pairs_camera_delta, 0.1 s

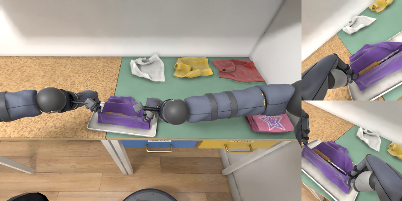R -21 68 604, -34 62 71, -11 -78 62, 0, tips 14 40 125, 21 50 125, 4 48 126, -13 47 122, -28 49 109. L -226 42 619, 10 63 77, -17 77 -61, 0, tips 12 -53 122, 20 -53 126, 2 -48 126, -12 -47 122, -28 -49 109. Base. Head 5 52. Camera 1401, 0 -62 -79

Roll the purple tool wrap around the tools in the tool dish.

R: position x=+1 y=-9 z=+8 rotation rx=-1.0 ry=+1.1 rz=+0.5 grip=+1 thumb thumb_x=+4 thumb_y=+23 thumb_z=-9 index index_x=-2 index_y=-11 index_z=-5 middle middle_x=+1 middle_y=-7 middle_z=-4 ring ring_x=+0 ring_y=+1 ring_z=+0 little little_x=+0 little_y=+0 little_z=+0 | L: position x=+1 y=-7 z=+10 rotation rx=-1.1 ry=+0.0 rz=+0.0 thumb thumb_x=+5 thumb_y=-13 thumb_z=-6 index index_x=-1 index_y=+17 index_z=-7 middle middle_x=+2 middle_y=+7 middle_z=-3 ring ring_x=+0 ring_y=+0 ring_z=+0 little little_x=+0 little_y=+0 little_z=+0 | base forward=+0 left=+0 turn_left=+0.0
